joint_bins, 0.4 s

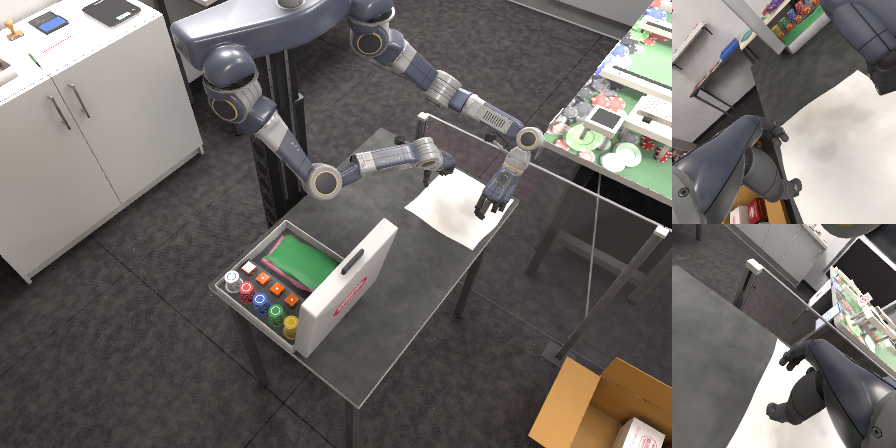R joints -31 50 -57 51 62 -53 -38, 331 292 65, -1 1 -100, -20 98 1, 59, tips 15 10 125, 24 84 126, 6 84 126, -10 41 66, -22 39 59. L joints 50 50 -54 49 76 -87 -94, 521 330 65, 0 -1 -100, -19 98 -1, 59, tips 15 -10 124, 24 -84 125, 6 -84 125, -10 -40 66, -21 -39 60. Torso joints 666. Base. Camera 1025 -608 1284, -48 36 -80, 61 79 -2

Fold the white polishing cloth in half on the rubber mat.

127 128 128 126 129 128 127 158 128 128 128 128 128 128 128 128 128 128 128 128 128 128 128 127 129 128 126 128 128 127 158 128 128 128 128 128 128 128 128 128 128 128 128 128 128 128 128 139 134 129
